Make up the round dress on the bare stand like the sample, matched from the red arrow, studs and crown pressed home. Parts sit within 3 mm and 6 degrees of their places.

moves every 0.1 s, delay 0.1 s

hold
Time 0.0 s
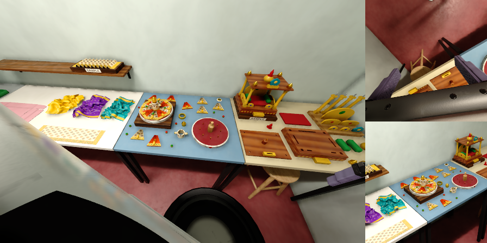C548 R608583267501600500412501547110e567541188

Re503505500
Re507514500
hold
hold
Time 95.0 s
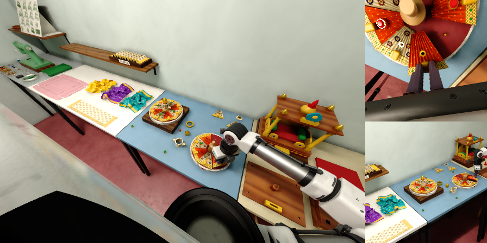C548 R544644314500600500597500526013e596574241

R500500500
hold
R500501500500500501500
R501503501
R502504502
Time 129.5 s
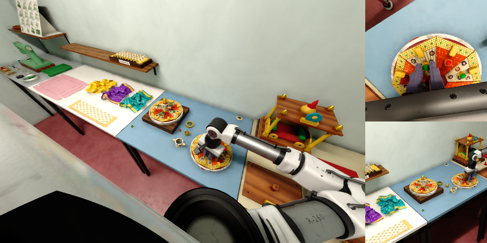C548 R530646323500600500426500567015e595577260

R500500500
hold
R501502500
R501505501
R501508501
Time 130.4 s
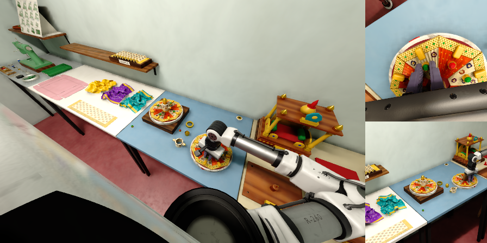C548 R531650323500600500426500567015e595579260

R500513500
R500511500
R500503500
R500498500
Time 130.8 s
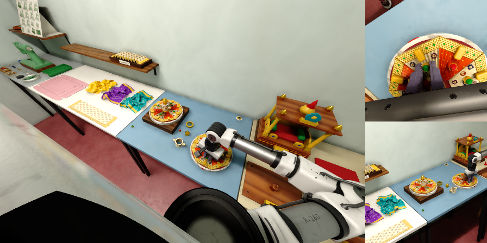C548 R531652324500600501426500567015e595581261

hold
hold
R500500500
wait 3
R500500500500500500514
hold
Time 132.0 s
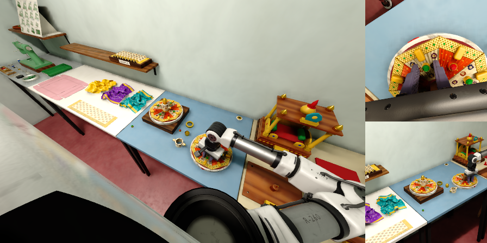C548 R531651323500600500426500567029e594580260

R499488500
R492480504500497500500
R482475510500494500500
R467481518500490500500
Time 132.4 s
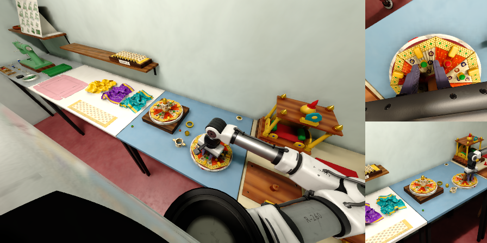C548 R527643325500600500423500564029e594577265

R455491524500486500500e482496559
R448498527500483500500e476497565
R447500527500483500500
R447500527500483500500
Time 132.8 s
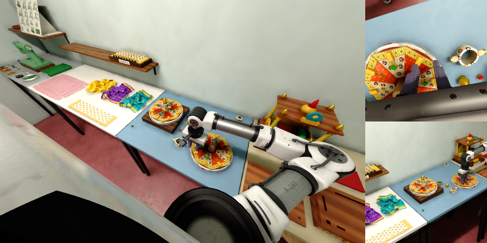C548 R509640334500600500412500547029e587575284

R448501528500483500500
R447502528500483501500e460503549
R447502528501484501500e456501545
R448503527501484500500e454501541
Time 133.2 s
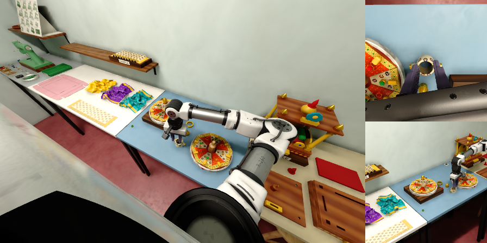C548 R486641346500600499403500524029e571578308

R448504527501483500500e452503537
R447504528501483501500e450501533
R447503528501483501500e448503529
R447503528501483501500e447502525
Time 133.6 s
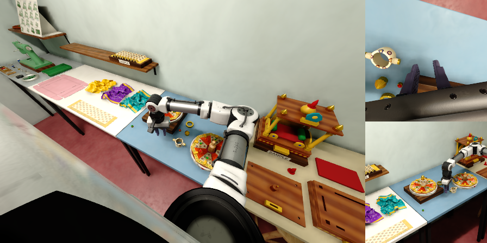C548 R463643357500600500400500500029e550578324

R447504528501484500500e446501521
R448505529501484500500e445501517
R448505529501483500500e443503513
R448505529501483501500e442504509
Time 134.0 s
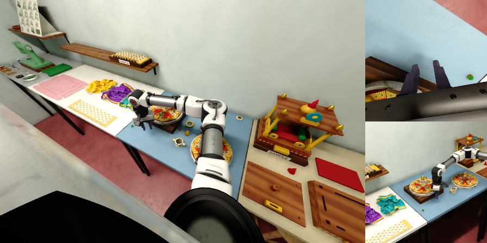C548 R440644369500600499403500475029e526579333

R447505529501483501500e437505505
R451505527501485500500e439502500
R456506524501486500500
R468505519501490501500
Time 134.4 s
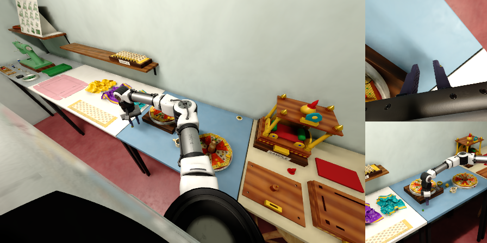C548 R419647380501600499412500453029e500580336

R480504513501493501500
R491503508
R497501503501499500500
hold
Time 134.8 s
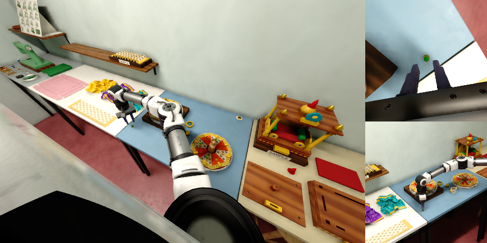C548 R411649384500600499416500445029e485582333

hold
hold
hold
R500505499500496500500
R500510498500493500500
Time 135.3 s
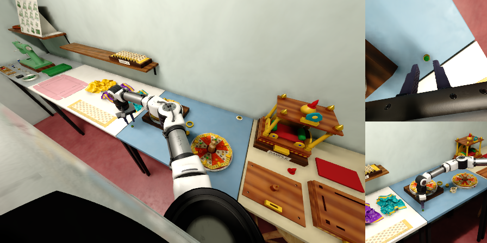C548 R411649384500600500416500445029e485582333

R500517498500494500500
R500521498500497500500
R500518499
R500511500
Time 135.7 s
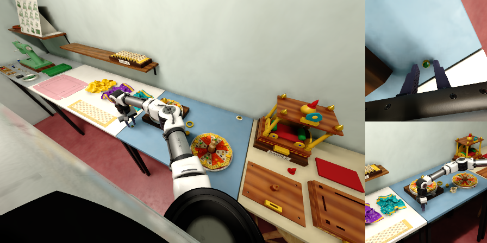C548 R411656383500600500421500439029e485585333

R500505500
hold
hold
R500500500500499500471
hold
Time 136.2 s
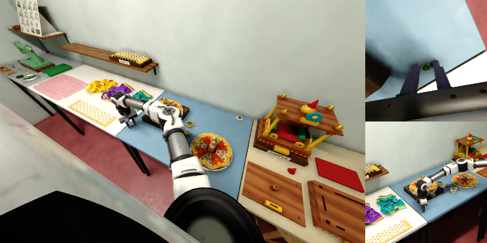C548 R411658383500600500421500439029e485587333

R500500500500500500500
hold
hold
hold
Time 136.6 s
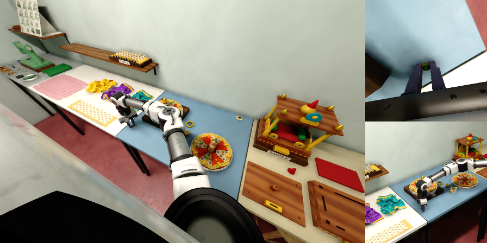C548 R411658383500600500421500439015e485587333

R501499500
R504494499e506494502
R509488497e515490504
R523482491e534488507
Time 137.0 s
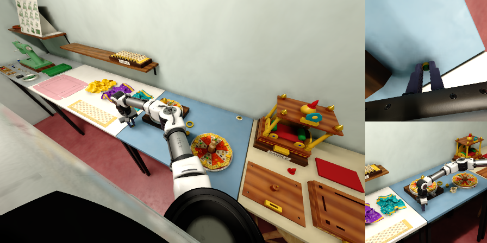C548 R412657383500600500421500439015e486587333

R538479484500499500500e552489508
R551477480499498500500e564486505
R556477477499497500500
R559477477
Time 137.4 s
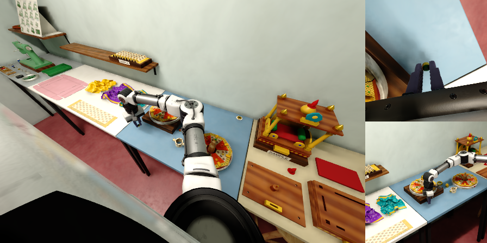C548 R432646375500600501423500437015e513579336

R559478477499498499500e563488489
R560480477498497499500
R560482476e559489480
R560482476499498500500e559490475
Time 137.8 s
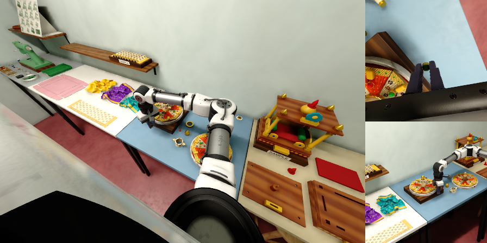C548 R457637366500600500425500434015e540575329

R560483477499497500500
R560484477499497500500e554492466
R560485477499497500500e551489462
R561486476
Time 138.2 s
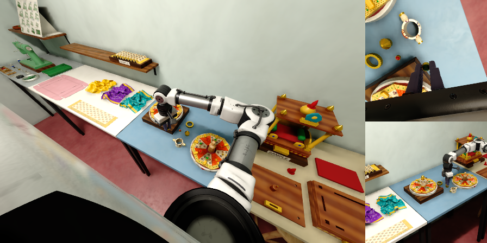C548 R479631357499600500427500432015e558573319

R561487476500498500500
R561489477500497500500e542495449
R561491477499497499500e539496446
R561493477499497500500e534498443
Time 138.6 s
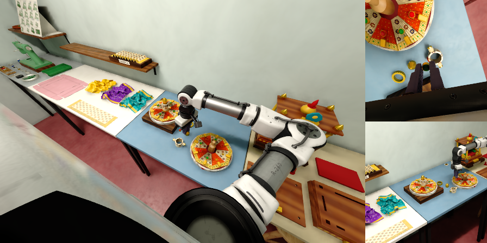C548 R505626348500600501430500429015e578570299

R561495477500497500500e529500441
R561500477e525502438
R561504477500498500500
R559514478499497500500
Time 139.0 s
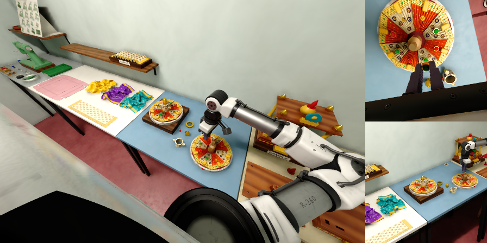C548 R531625338500600501432500427015e591570274

R554522480e509512449
R539535485500499499500
R523542491500499499500
R510536496
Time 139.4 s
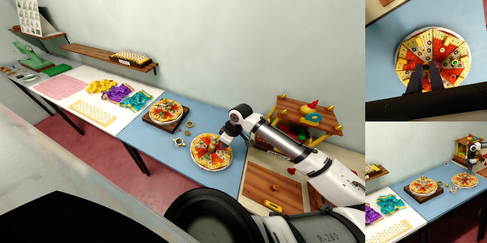C548 R551637330500600500434500425015e596576252

R503524499
R500511500
hold
hold
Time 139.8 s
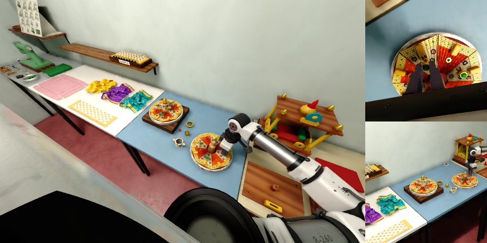C548 R553645329500600500434500424015e595582250

R500504500
R501509499
R501512499
R501512499
R500512500501500500500e500503498
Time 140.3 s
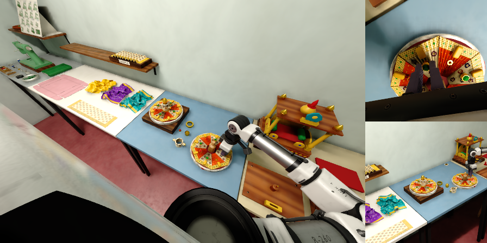C548 R553648329500600499435500424015e595584250

R500511501
R500513501
R501515501
R501509500
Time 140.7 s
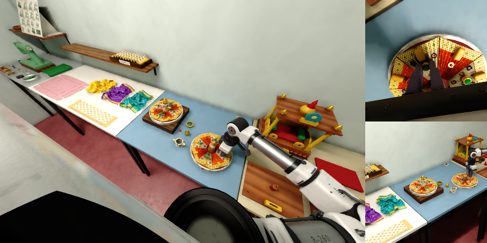C547 R553651330500600501434501424015e596585250

R501500500
R501499500
hold
hold
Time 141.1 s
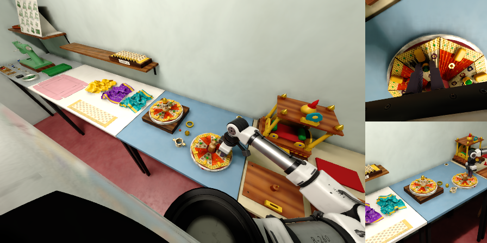C548 R553651329500600500435500424015e595585249

R501498501500500500514
hold
hold
hold
hold
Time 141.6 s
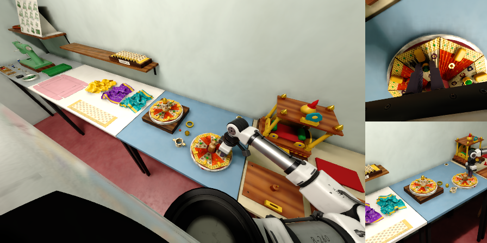C548 R553651329500600500435500424019e595585249

R500500500
R499497500
R499490500
R499477500
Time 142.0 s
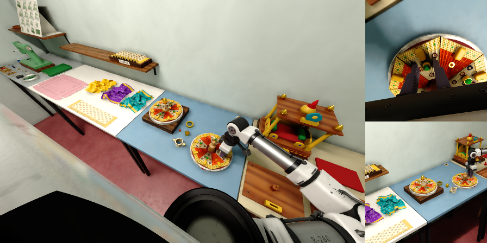C548 R553650329500600500435500424029e595584249

R498462501
R490453508e500474515
R477452518499499500500e499473532
R465464528499498500500
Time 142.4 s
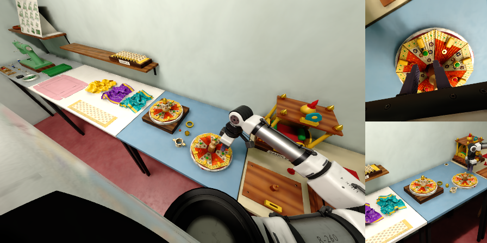C548 R550633332500600501435501424029e596578251

R455482535500497500500e489489558
R450498538500497500500e484495562
R450508538500497500500e479500561
R451516538500497500500
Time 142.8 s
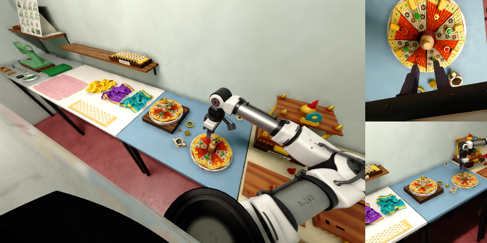C548 R531627346500600500438500422029e591571275

R451521537
R452524537501498500500
R453527536501497500500e465513547
R456529534e465512541
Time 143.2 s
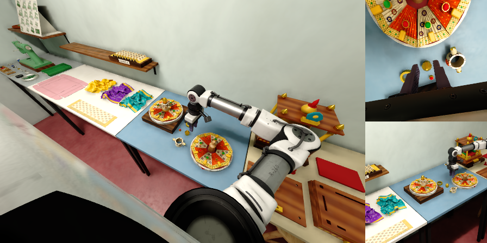C548 R507637364500600499441500419029e574577304

R461529531501498500500e467513534
R470526524e473513525
R481518516501499500500
R490511508
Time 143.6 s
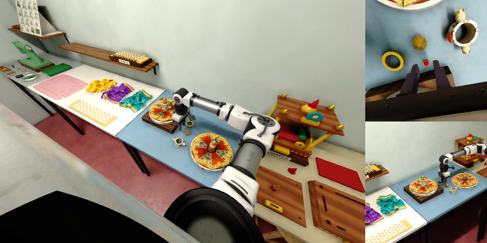C548 R494647374500600500443500418029e562581316

R497505503
hold
hold
hold
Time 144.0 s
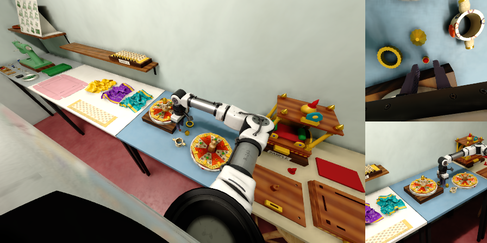C548 R493648375500600500443500418029e561582316

R500506501
R500512501
R500518501
R500519501500500501500
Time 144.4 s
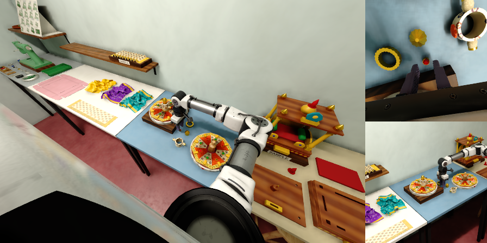C548 R493653375500600500443500418029e561584316

R500515500
R501509500
R500505500
R500502500
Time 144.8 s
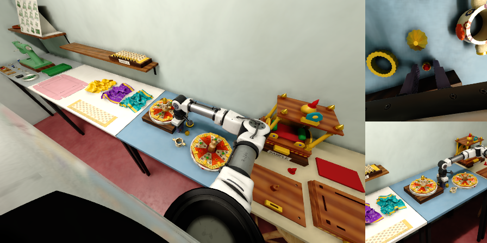C548 R493657375500600500443500418029e561587316

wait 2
R500499500500500500471
hold
R500500500
hold
